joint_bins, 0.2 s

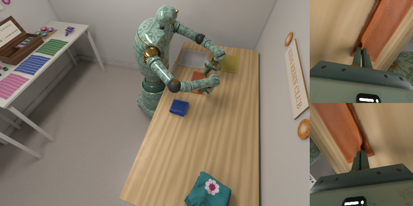R joints 93 44 -89 82 -108 114 108, 503 -233 827, -40 24 -88, 85 -25 -46, 2. L joints 82 4 -68 62 132 -123 28, 510 -29 823, -40 -24 -88, -85 -26 46, 6. Torso joints 218. Base. Camera 546 -1183 1894, -27 54 -80, 94 34 -8

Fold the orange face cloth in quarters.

130 128 128 127 128 130 126 60 130 128 128 126 130 126 128 62 128 128 128 128
